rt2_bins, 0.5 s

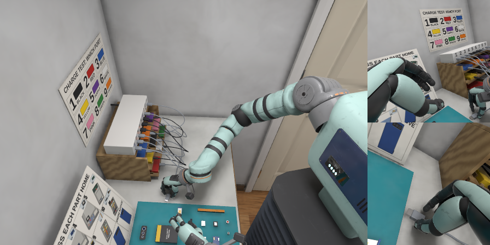R 481 -256 20, 18 14 -97, 82 -57 7, 9, tips 13 24 105, 13 55 106, 5 37 62. L 453 -66 208, 3 -72 -69, -78 42 -47, 26, tips 13 -20 104, 18 -58 105, 4 -58 105. Base. Camera 509 192 875, -14 -69 -71, -98 19 0

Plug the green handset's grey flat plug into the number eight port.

0 127 128 125 142 122 110 240 128 131 128 128 125 128 128 128 128 128 128 128 128 128 128 172 128 128 128 128 128 128 128 128 128 128 128 128
